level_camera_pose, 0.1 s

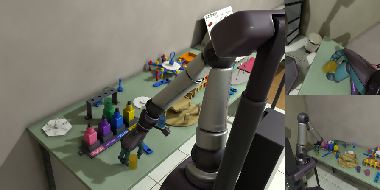R 5 838 770, 0 100 0, -79 0 -61, 44, tips 15 18 125, 24 75 125, 6 77 125, -10 40 66, -21 40 59. Base. Camera 880, 3 56 83, 100 -5 0
R501709443500600500421500439044t500500500i500500500m500500500r500500500l500500500 B500500500

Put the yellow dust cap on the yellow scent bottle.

R501709443500600500421500439036t500504500i500495500m500496500l499500500
